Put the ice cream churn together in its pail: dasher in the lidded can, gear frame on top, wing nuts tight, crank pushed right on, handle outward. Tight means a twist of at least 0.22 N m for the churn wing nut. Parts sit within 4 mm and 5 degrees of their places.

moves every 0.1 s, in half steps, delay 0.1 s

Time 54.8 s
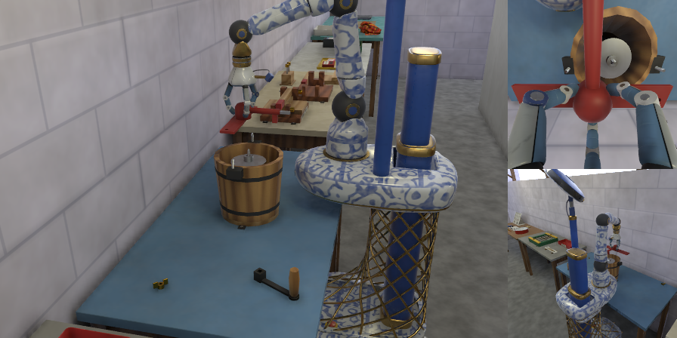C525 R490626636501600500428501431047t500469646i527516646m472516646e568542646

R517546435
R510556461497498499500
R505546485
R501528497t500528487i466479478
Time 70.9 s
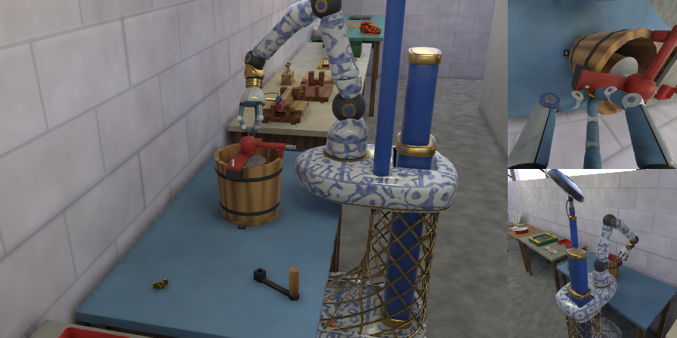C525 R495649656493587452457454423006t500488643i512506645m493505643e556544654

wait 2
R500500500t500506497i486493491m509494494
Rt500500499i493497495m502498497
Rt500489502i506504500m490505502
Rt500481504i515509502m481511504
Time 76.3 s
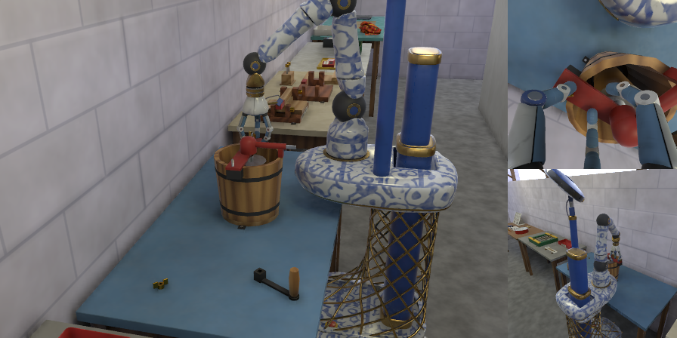C525 R498651642501600499486500401050t500464647i528516647m473516647e565542646

R458500534
R480502553t500501500
R513502553
R538500541
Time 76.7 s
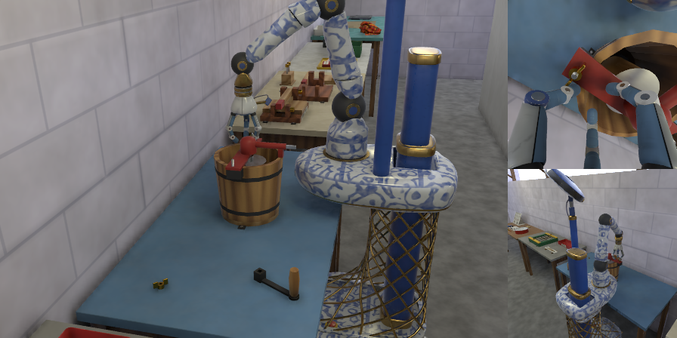C525 R490651647501600499486499401045t500471646i528516647m473516647e558543646

R553500513t500497501
R552500485t500496501
R536500462
R513500447
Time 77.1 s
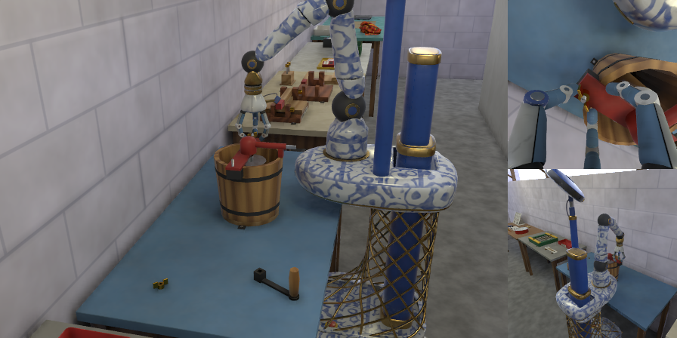C525 R499651651500600499486499401048t500468647i528516647m473516647e566542647

R482500449
R457500463
R448500493t500504499
R450500520
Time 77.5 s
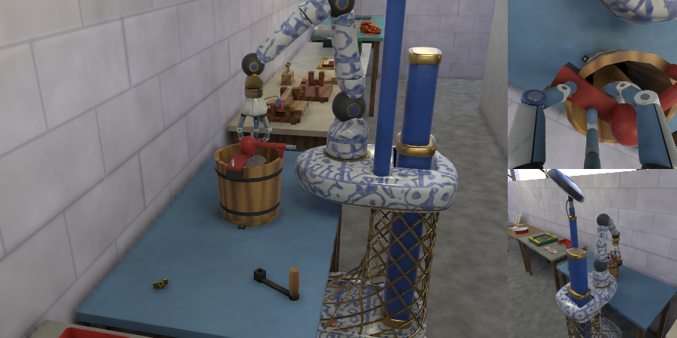C525 R497651641501600499486500401050t500465647i528516647m473516647e563542646

R468500545t500503500
R494502556
R524500549t500498501
R546500529
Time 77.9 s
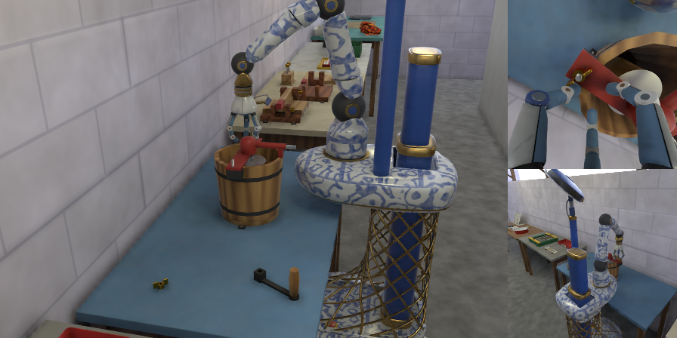C525 R490652647501600499486499401045t500471646i528516647m473516647e558543647

R554500500t500496501
R547500472t500496500
R524500458
R502500456
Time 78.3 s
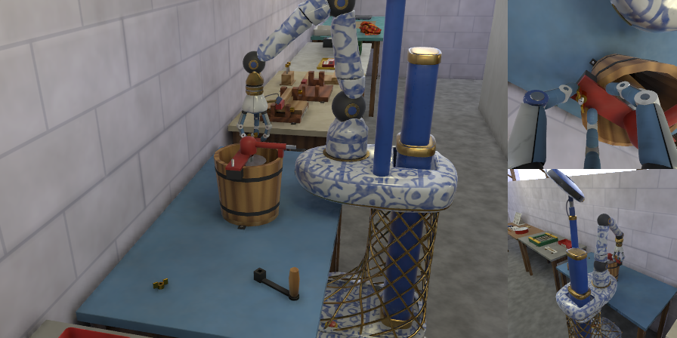C525 R499652651500600499486499401048t500467647i528516647m473516647e567542647

R491500461t500505499
R487500468t500509499
R486500476t500514498
R483500479t500518497
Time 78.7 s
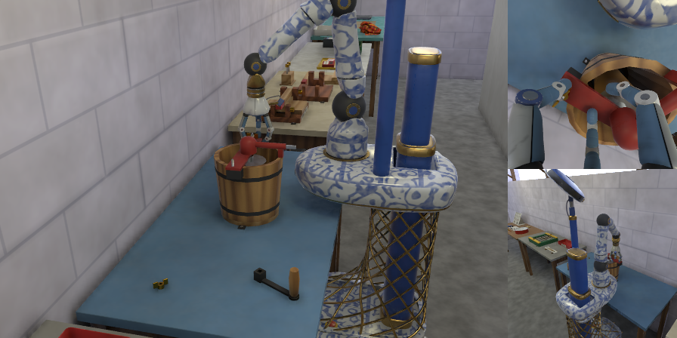C525 R500652643501600500486500401056t500455648i528516647m473516647e566542646

R482500481t500522496
R481500484t500525495
Rt500528494
Rt500530493
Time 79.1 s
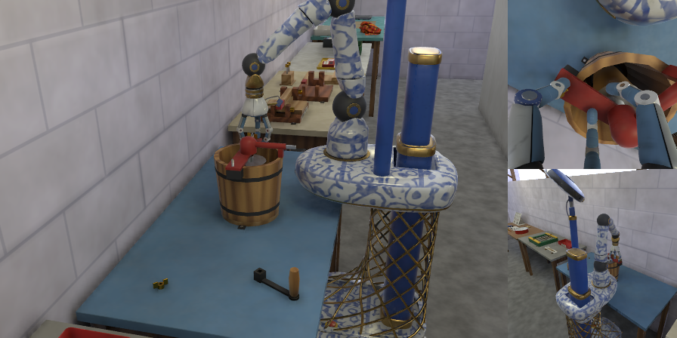C525 R499652642502600500484500401057t500454648i528516647m473516647e564542646

Rt500532492
Rt500535491
Rt500536489
Rt500537488
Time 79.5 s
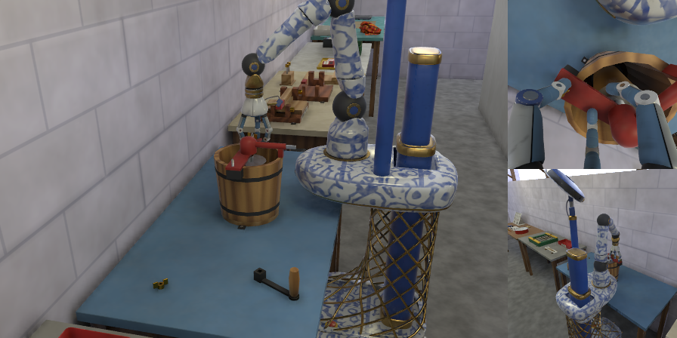C525 R499652642502600500484500401056t500456649i528516647m473516647e564542646

Rt500538487
Rt500539486
Rt500539485
R484500483
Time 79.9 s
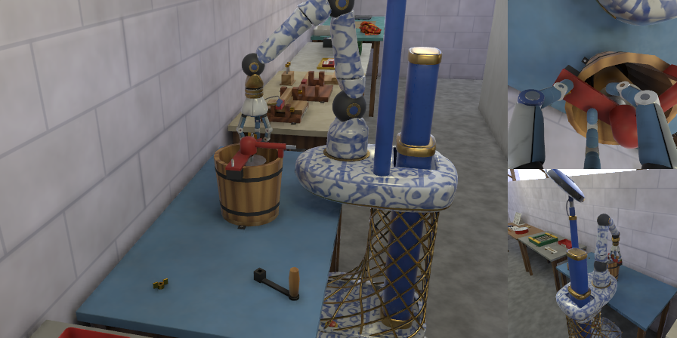C525 R499652642502600500484500401053t500459648i528516647m473516647e564542646

R493498488t500538485
R501494493t500537485
R501472491
R497444486
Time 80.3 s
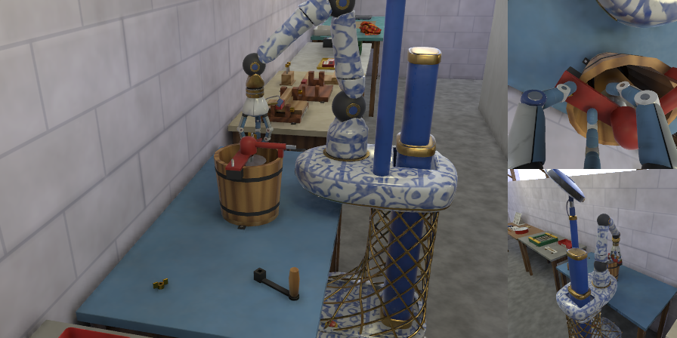C525 R500652643502600500484500401049t500466647i528516647m473516647e566542646

R496428495t500495503
R499422503t500477511
R500432500t500475511
R500448500
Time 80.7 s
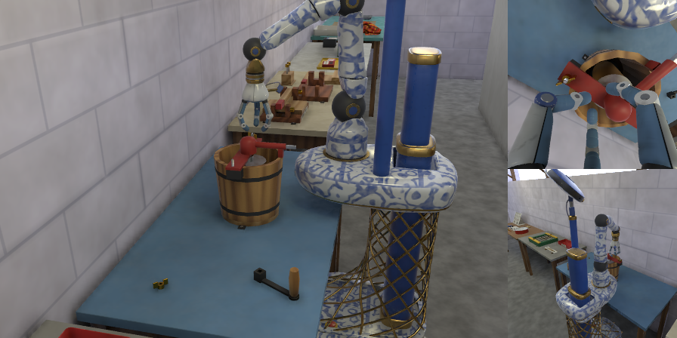C525 R499637641500600499486499401037t500484641i528516647m473516647e574541647

R500472500t500493502
R498490501
hold
R500500500t500499500
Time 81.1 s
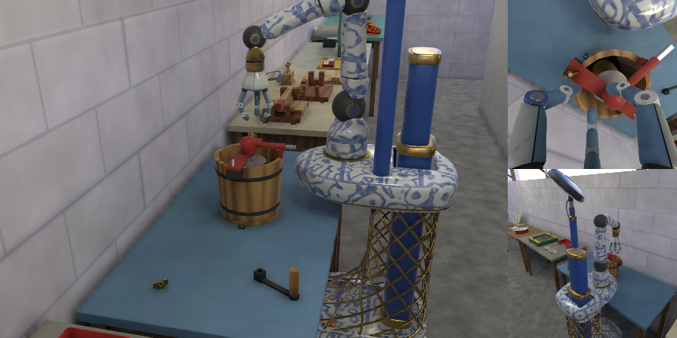C525 R499630641501600499486499401047t500469646i528516647m473516647e576541647

hold
B500502500
B499505500
B497508500
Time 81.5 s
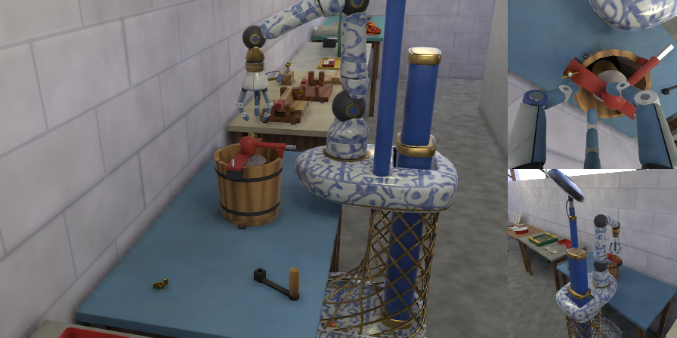C525 R499630641501600499486499401048t500468646i528516647m473516647e576541647

B496512500
B495516500
B495520500
B494523500
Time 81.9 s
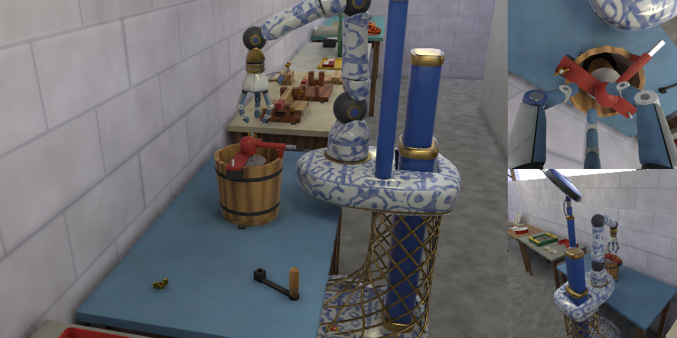C525 R500630636501600499486499401048t500468646i528516647m473516647e577541642

B493526500
B492528500
B491531500
B490534499
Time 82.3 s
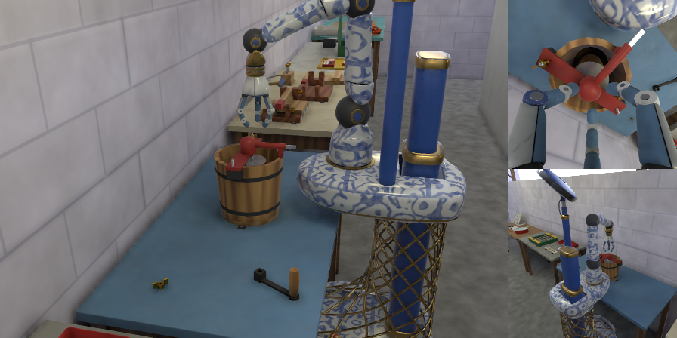C525 R500630623501600499486499401048t500468646i528516647m473516647e577541630

B489537499
B489539500
B488541500
B488542500
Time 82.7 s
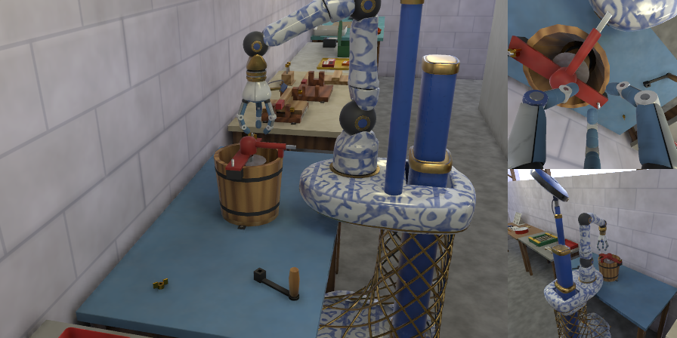C525 R500630606501600499486499401048t500468646i528516647m473516647e577541614

B488543500
B488545500
B487546499
B487546499
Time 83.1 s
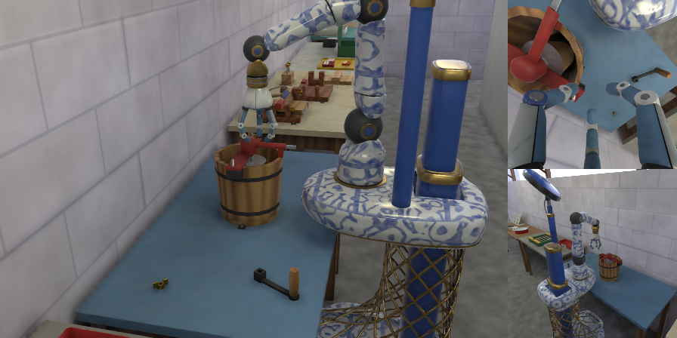C525 R500630589501600499486499401048t500468646i528516647m473516647e577541595

B487546500
B487545500
B487545500
B487544500
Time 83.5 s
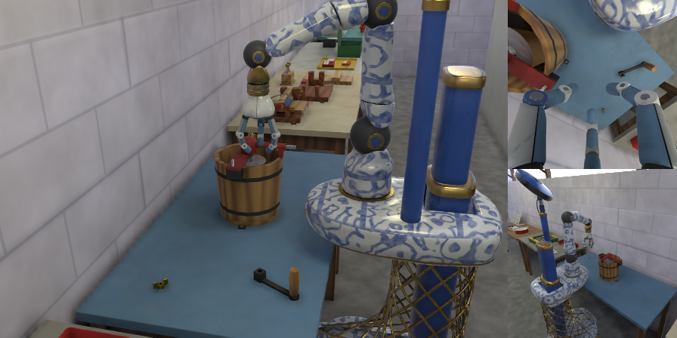C525 R501630566501600499486499401048t500468646i528516647m473516647e578541574

B487544500
B488542500
B489540499
B489538499
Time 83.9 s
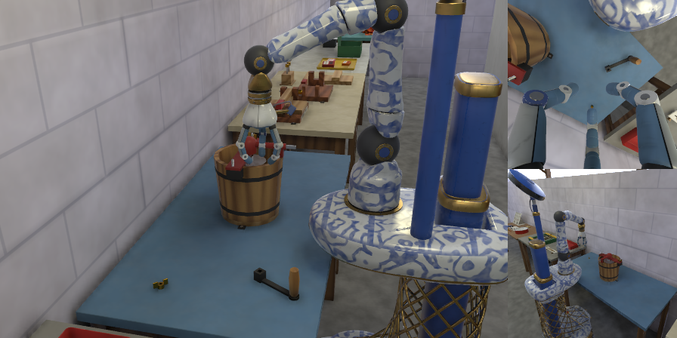C525 R501630547501600499486499401048t500468646i528516647m473516647e578541554

B489537500
B490534500
B491531500
B492528500
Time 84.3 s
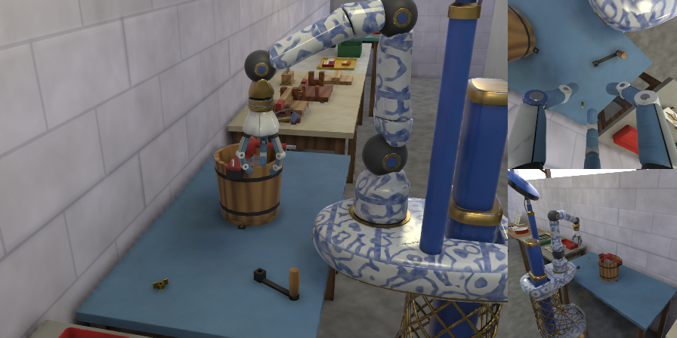C525 R502630531501600499486499401048t500468646i528516647m473516647e578541538

B493525500
B494522500
B495519500
B496515500
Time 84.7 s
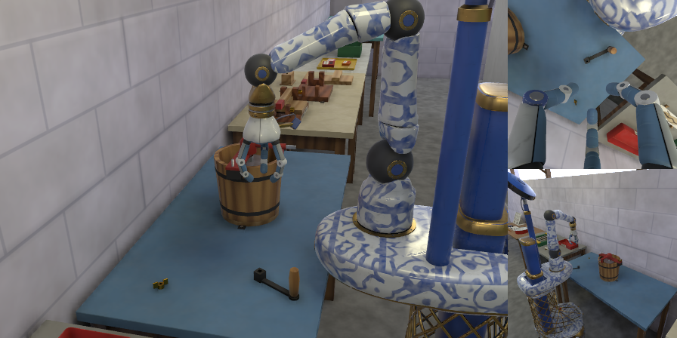C525 R502630520501600499486499401048t500468646i528516647m473516647e579541526

B497512500
B498508500
B499504500
hold
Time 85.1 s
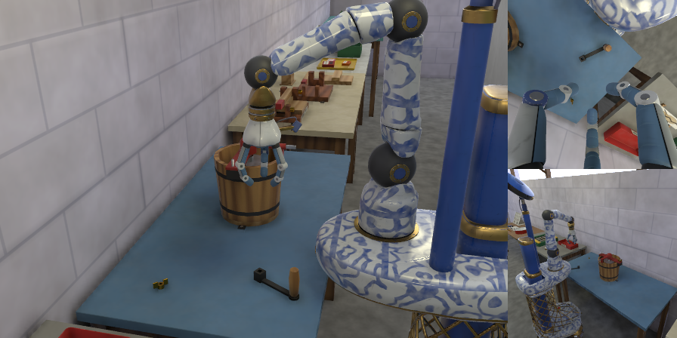C525 R502630515501600499486499401048t500468646i528516647m473516647e578541521

hold
hold
hold
R479514502t500505500i496497500m505497500
R454530503500502500500
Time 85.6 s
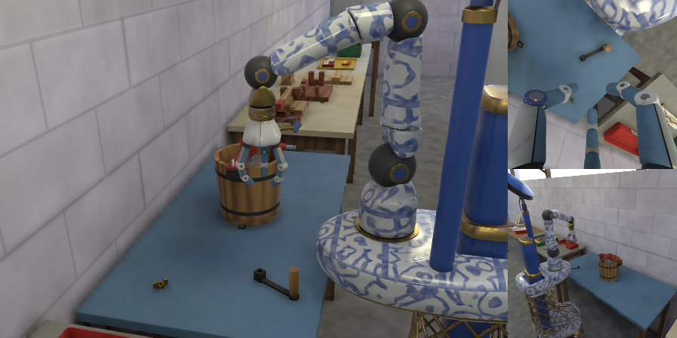C525 R502630515501600499486499401048t500468646i528516647m473516647e578541521

R429544505500506500500t500505500i496498500m505497500
R417554507500510500500t500502500m501500500
R411560508501512502500t500508497i489494496m511494495
R411562508501514502500t500502500i498499500m502499500
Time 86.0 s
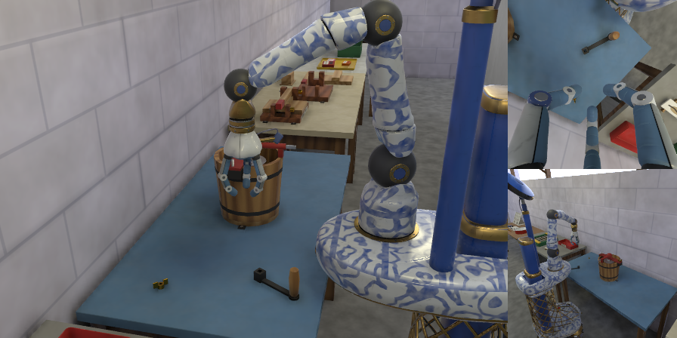C525 R488639516502600499482499402037t500474646i523514647m477513647e562543520

R412564507501514502500t500505498i494496497m508496497
R412566507499516503500t500512496i486492493m515492493
R412566507499516503500t500499501i502501501m497502501
R415566508501516502500
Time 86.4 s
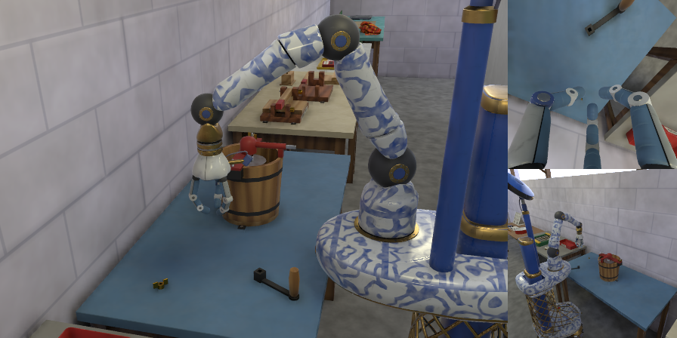C525 R469653518502600499472499404017t500481644i514508643m487508643e540551519

R415568508501516502500
R414570506501514502500
R419572507501514504500i502501501
R423576507500514504500
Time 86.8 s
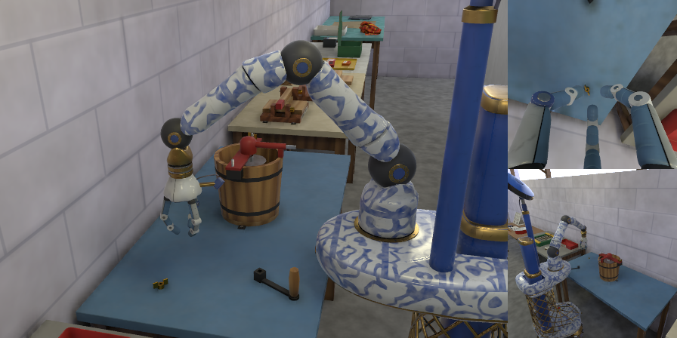C525 R453666519502600499462500407029t500477646i519511646m481512646e521565518

R429582505499512503500
R438588506501510502500
R457586504
R475576503
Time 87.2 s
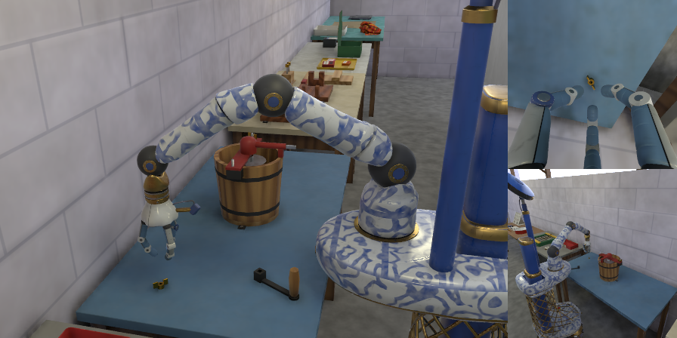C525 R436686520502600499453500412031t500477646i521512646m480512646e506583519

R490556502
R496534500
R500514500
R500504500
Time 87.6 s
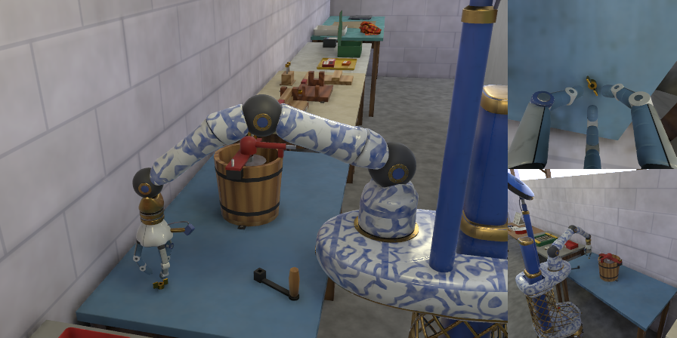C525 R433698521501600499453500412031t500477646i521512646m480512646e502593519

hold
hold
R503516501500504500500
R503532501498506501500
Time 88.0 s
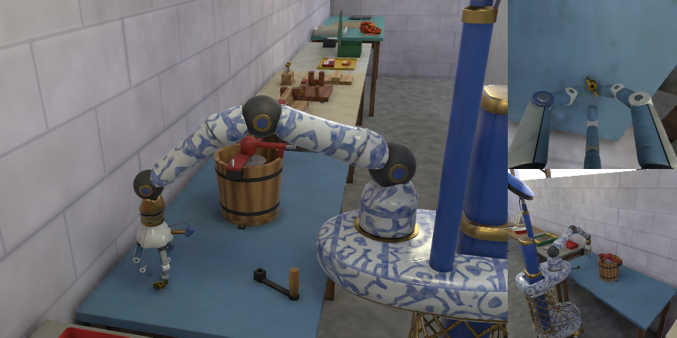C525 R433699521501600499453500412031t500477646i521512646m480512646e502593519

R502540499
R500538500500502500500t500502500i498499500m501499500e493524492
R500528500i497498499m502498499
R500518500t500506498i491495497m508495497
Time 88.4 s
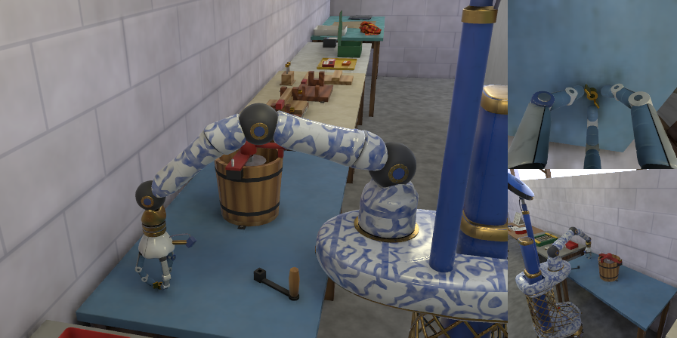C525 R433707521501600499450500413030t500478646i520511646m480512646e500597519

Rt500501500i499500500m501500500
Rt500505498i494496497m506497498
Rt500499501i501501502m498501502
Rt500502501i499499501m503498501
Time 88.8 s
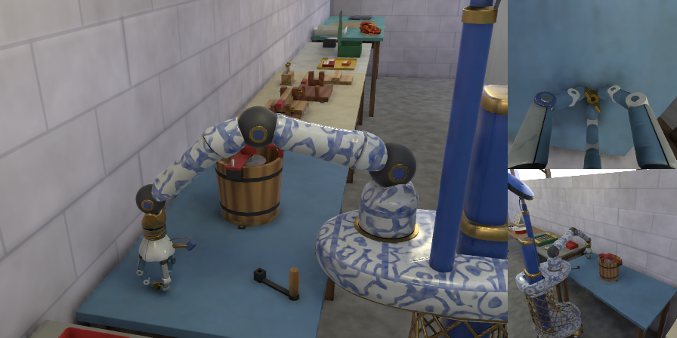C525 R433709521501600499450500413019t500482645i515508645m485509645e499599518

Ri504502502m501499502
Rt500504501m503498501
Rt500504500m504498500
Rt500505500i501501500m504498500
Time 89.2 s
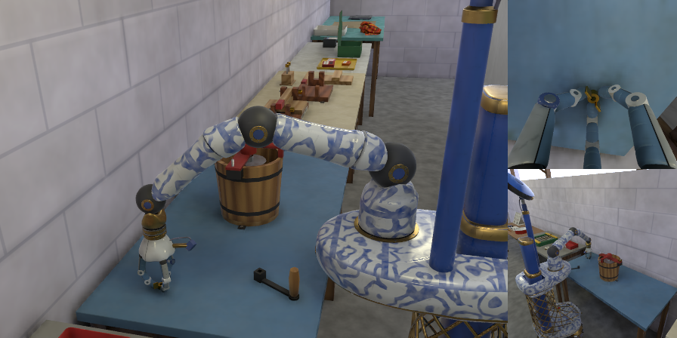C525 R433709521501600499450500413020t500483647i517510647m486508647e499599518

Rt500505498i492496497m507496497
Rt500508496i486492494m512493493
Rt500509495i485491493m513492492
Rm512494493
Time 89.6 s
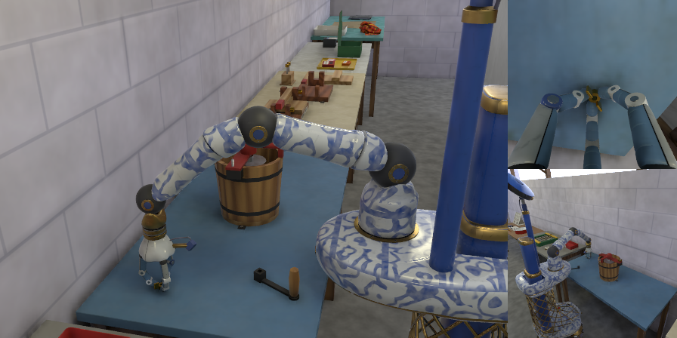C525 R433709521501600499450500413013t500487646i516509646m489506646e499599518

hold
Ri487493494
hold
R500496500
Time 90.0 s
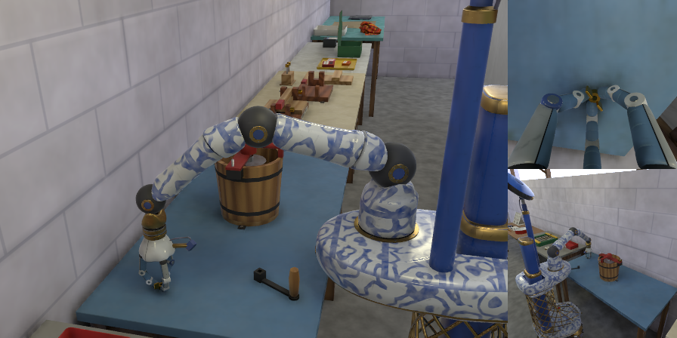C525 R433709521501600499450500413012t500487646i516509646m489506646e499599518

R500480500
R503456503500502500500
R510428513500510500500
R517408526500520500500
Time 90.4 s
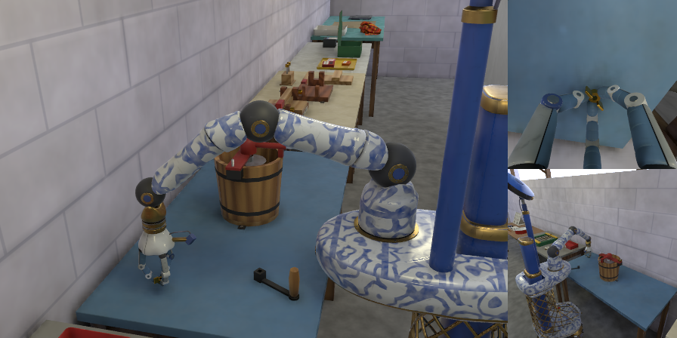C525 R433704521501600499449499414012t500488646i516509646m490506646e500596518

R526402539500536500500i485492492m511493493
R533406549499548498500t500510495i483491491m513492492
R537410554499556498500t500511494i481491490m514491491
R538412558499562498500t500512493i481490489m515491490
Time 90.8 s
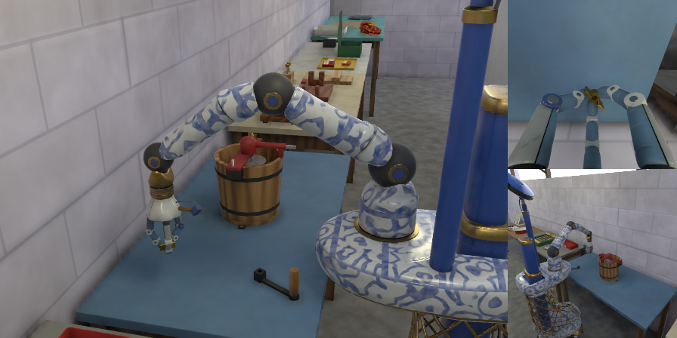C525 R438684528500600499430499429012t500488646i516508646m490505645e508580520

R539416560499568498500
R541418563501570497500
R541420563501570497500
R543420565500568500500
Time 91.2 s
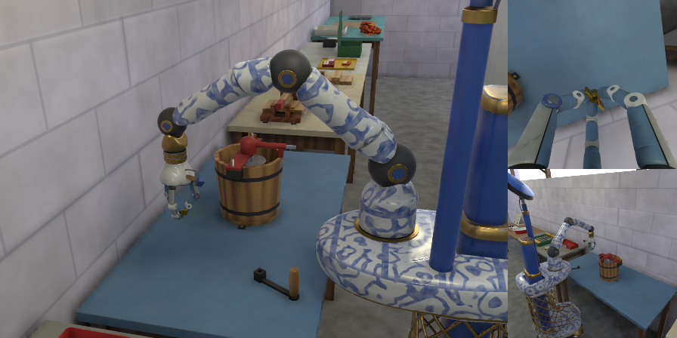C525 R447664543500600499403500476011t500488645i516508646m490505645e518568522

R544422566500566500500
R545424568499562498500e532472504
R545428570501556497500t500511494i480490488m514493491
R546432572501548497500
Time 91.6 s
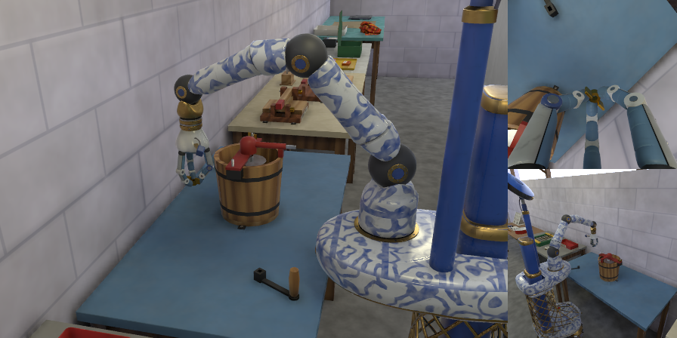C525 R456649556499600499402500519011t500488645i516508646m490505645e526560524

R550436577499534498500
R552442581500518500500
R555458584502508499500t500509495i483491490m512495493
R557474587t500507497i486492493m509496496
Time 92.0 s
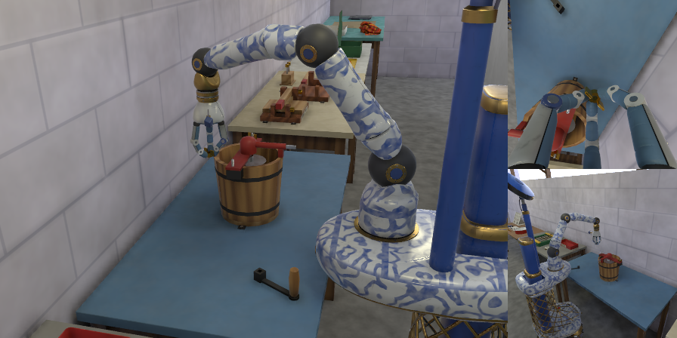C525 R467634574499600499410500545011t500488645i515509646m490505645e533555528

R555500590i486492492
R553524584m509496495
R541548563m510496495
R525560540t500508495i485492491m511496494
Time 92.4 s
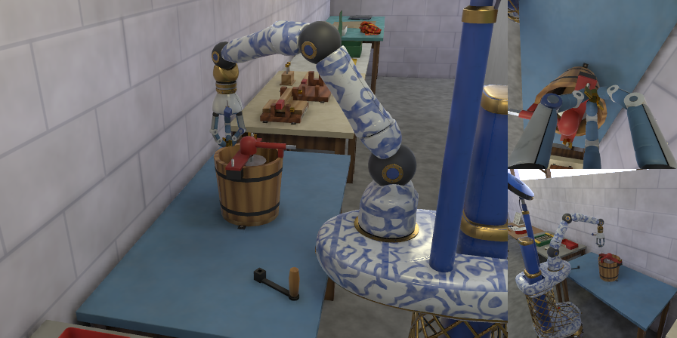C525 R479636592499600499411500545012t500487646i516508646m490505645e536555536

R511552517t500510495i483491490m512495493
R503534503t500511494i481490489m514494492
R500516500t500509495i483491490m512495493
Rt500507496i486492492m509496495
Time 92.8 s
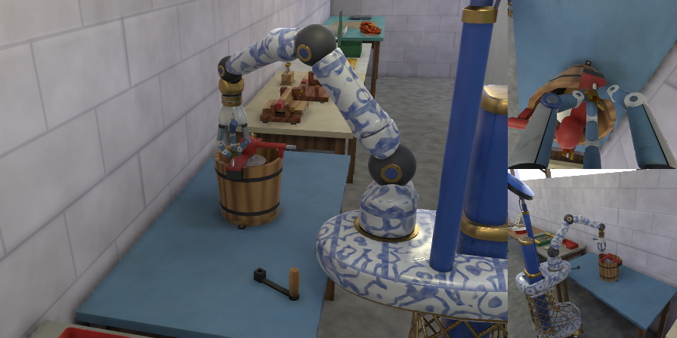C525 R481645596500600499411500545011t500488645i516508646m490505645e534557539

hold
hold
R499502498498500501500
R500506500495500504500
R501510502494500507500
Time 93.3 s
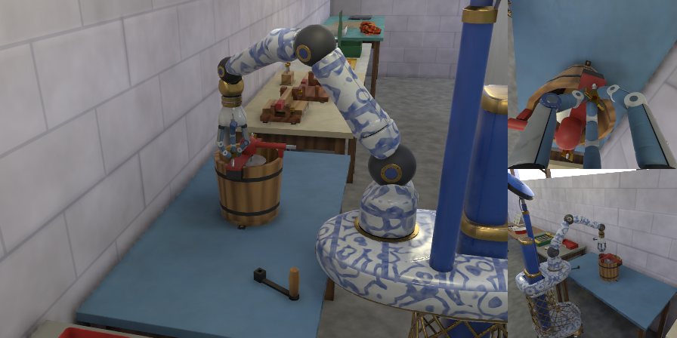C525 R481646596500600499411500545012t500487645i516508646m490505645e534557539

R501510502
R500510500499500503500
R500510500
R500510500
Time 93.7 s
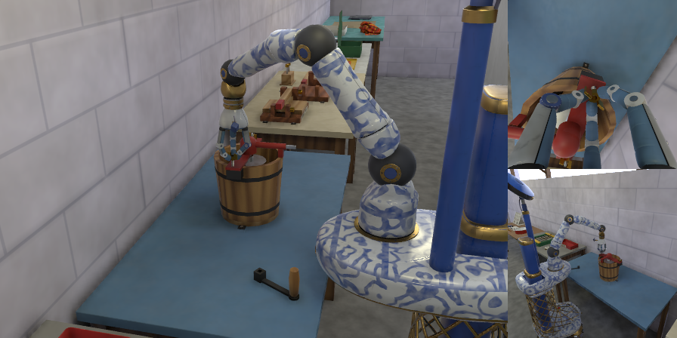C525 R481648596496600496411499545012t500487645i516508646m490505645e534557540

R500510500
R500510500
R500510500
R500510500
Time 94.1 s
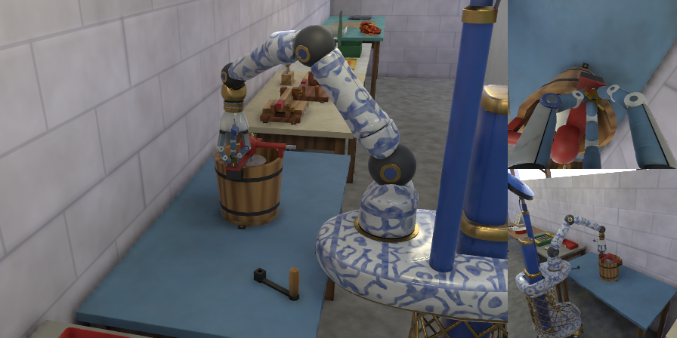C525 R481650596496600496411498545012t500487645i516508646m490505645e533558541

R499508498
hold
Ri484492491
Rt500509496i482491490m512495494
Rt500511495i481490488m513494492
Rt500505498i490495495m507497497
Rt500499500i500499500m500500501
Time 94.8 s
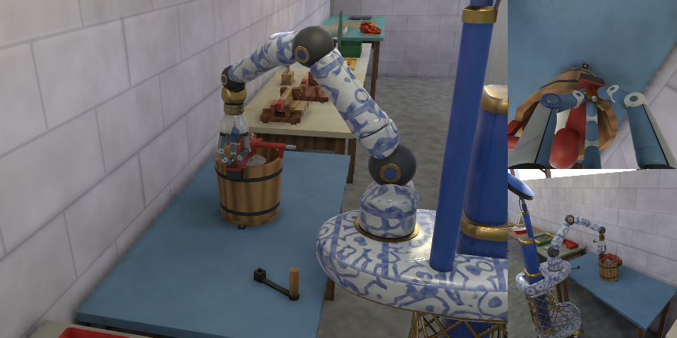C525 R481652596496600496411498545011t500488645i515508646m490505645e533558541

Ri501500500m499501500
Rt500498500i501501500m499501500
Rt500498499i501501499m498501499
Rt500497500i502501500m498501500
Rt500489501i507505500m489507500
Rt500481502i512507501m486509501
Rt500480501i509506501
